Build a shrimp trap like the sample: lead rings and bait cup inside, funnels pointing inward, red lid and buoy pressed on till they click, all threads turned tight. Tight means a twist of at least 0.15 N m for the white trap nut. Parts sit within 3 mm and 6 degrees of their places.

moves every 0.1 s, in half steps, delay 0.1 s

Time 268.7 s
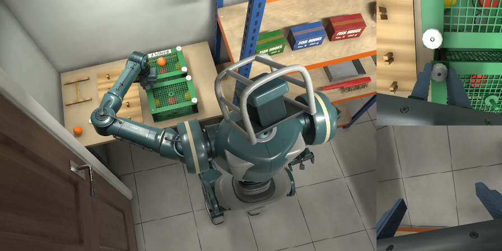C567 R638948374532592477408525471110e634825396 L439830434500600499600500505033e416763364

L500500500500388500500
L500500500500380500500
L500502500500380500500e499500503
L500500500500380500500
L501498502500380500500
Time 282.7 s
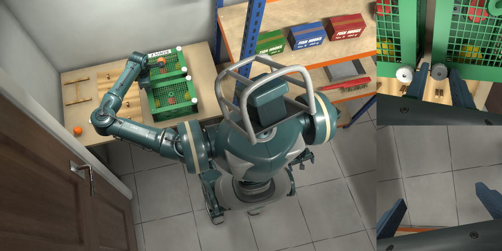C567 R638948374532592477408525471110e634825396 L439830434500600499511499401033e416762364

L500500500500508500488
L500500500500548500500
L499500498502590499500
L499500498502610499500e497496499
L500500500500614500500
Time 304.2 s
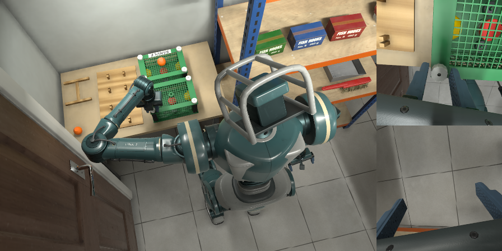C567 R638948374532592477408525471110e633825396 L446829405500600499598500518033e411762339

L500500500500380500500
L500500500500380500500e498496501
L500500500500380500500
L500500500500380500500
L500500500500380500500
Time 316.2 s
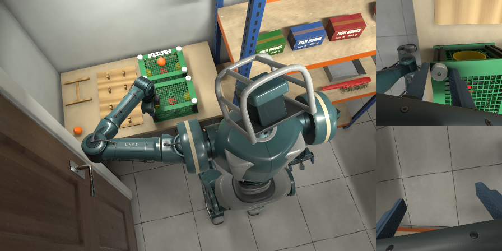C567 R638948374532592477408525471110e633825396 L446829405500600500484500599033e411763339

Re501500502 L500500500500388500500e500494500
L500500500500386500500
L500498500500386500500
L500500500499388498500
L500500500499388498500
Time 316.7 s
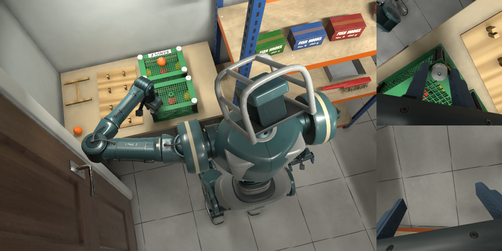C567 R638948374532592477408525471110e633825396 L446829405500600500407500536033e411762339

L500500500500388500500
L500500500500386500500
L500500500500388500500
L500500500500388500500e498496501
L500500500500388500500
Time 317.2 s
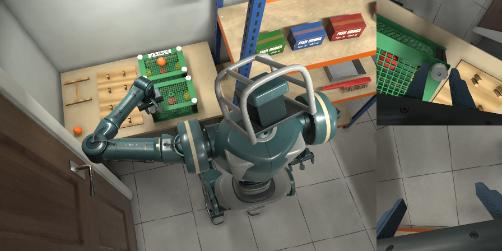C567 R638948374532592478408525471110e633825396 L446829405500600500422500437033e411763339

L500500500500386500500
L500500500500386500500
L500500500500396500500
L500500500500434500500
hold
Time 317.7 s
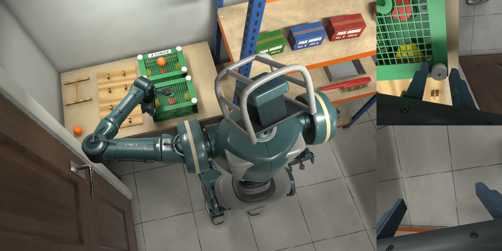C567 R638948374532592477408525471110e633825396 L446829405500600500502500400033e411763339

L500500500500496500500
hold
L500500500
L500500500500508500488
L500500500500546500500
Re501500502 L500500500500588500500e500494500
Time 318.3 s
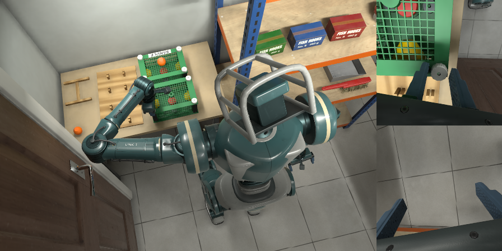C567 R638948374532592477408525471110e633825396 L446829405500600499497499400027e411763339

L500500500500608500500
L500500500500612500500
L500500500500614500500
L500500500500614500500
L500500500500612500500
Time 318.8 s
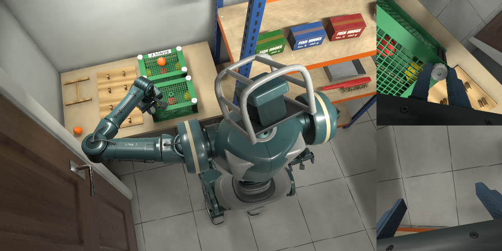C567 R638948374532592477408525471110e633825396 L446829405500600500414500449024e411763339

L500500500500612500500
Re501500502 L500500500500612500500e500494500
L500500500500614500500
L500500500500614500500
L500500500500612500500
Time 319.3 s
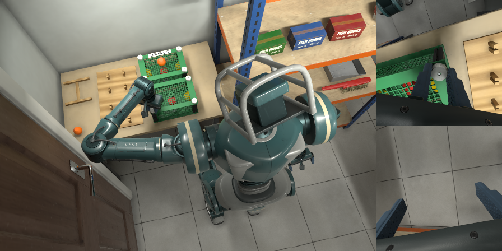C567 R638948374532592477408525471110e633825396 L446829405500600500413500549024e411762339

L500500500500612500500
L500500500500612500500
L500500500500614500500
L500500500500614500500e497494499
Re504500498 L500500500500612500500
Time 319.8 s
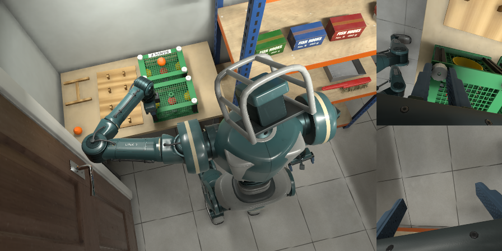C567 R638948374532592477408525471110e633825396 L446829405500600499498501600024e411763339

L500500500500604500500
L500500500502566499500
L500500500502526499500
L500500500500506500500
hold
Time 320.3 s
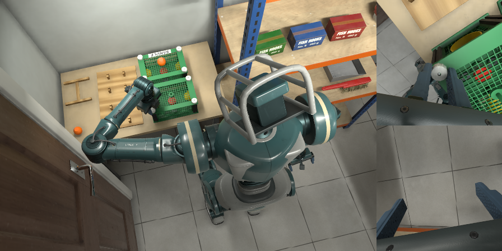C567 R638948374532592477408525471110e634825396 L446829405500600500555500583024e411763339

L500500500500500500492
L500500500500500500504
L498500501500506500500
L498500501500538500500
L498500501501570502500e497494504
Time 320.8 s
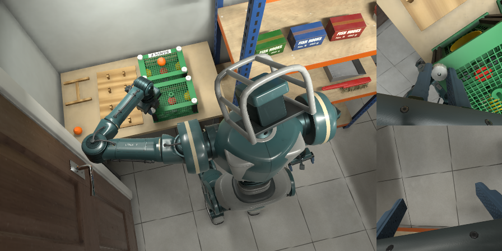C567 R638948374532592477408525471110e634825396 L446829405500600500560500580024e411763339

L500500500501572502500
L502500499500558500500
L499500498500542500500
L500500500500530500490
L500500500500522500500
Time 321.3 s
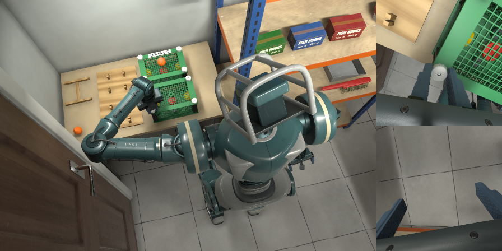C567 R638948374532592477408525471110e633825396 L446829405500600500592500540024e411762339

L499500498500518500500
L499500498500514500500
L499500498500510500500
hold
hold
